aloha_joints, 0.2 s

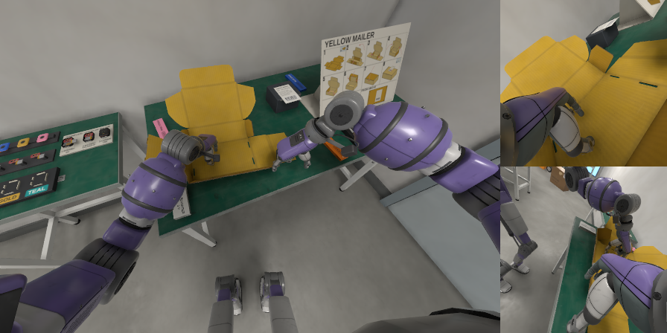R joints 65 52 -53 112 79 -73 -40, 405 -148 869, 0 -15 -99, 4 99 -15, 57, tips 15 -2 124, 15 96 126, 6 44 74, -10 40 66. L joints 39 20 -28 104 12 -72 21, 510 109 797, 1 -1 -100, -98 19 -1, 28, tips 16 -22 122, 15 -85 126, 6 -45 62, -11 -43 56. Torso joints 448. Base. Head -4 59. Camera 145 -5 1317, 52 -4 -86, -7 -100 0
[0.686, 0.341, -0.484, 1.807, 0.215, -1.253, 0.369, 0.29, 0.016, -0.022, 0.122, 0.015, -0.085, 0.126, 0.006, -0.045, 0.062, -0.011, -0.043, 0.056, 1.128, 0.909, -0.932, 1.963, 1.386, -1.272, -0.701, 0.60, 0.015, -0.002, 0.124, 0.015, 0.096, 0.126, 0.006, 0.044, 0.074, -0.010, 0.040, 0.066, 0.448, 0.000, 0.000, 0.000, -0.069, 1.028]

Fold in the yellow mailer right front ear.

[0.693, 0.338, -0.492, 1.771, 0.228, -1.276, 0.359, 0.14, 0.016, -0.022, 0.122, 0.016, -0.074, 0.126, 0.006, -0.045, 0.063, -0.010, -0.042, 0.056, 1.083, 0.887, -0.957, 1.885, 1.363, -1.231, -0.790, 0.60, 0.015, -0.002, 0.124, 0.016, 0.097, 0.126, 0.006, 0.044, 0.074, -0.010, 0.040, 0.066, 0.447, 0.000, 0.000, 0.000, -0.069, 1.028]
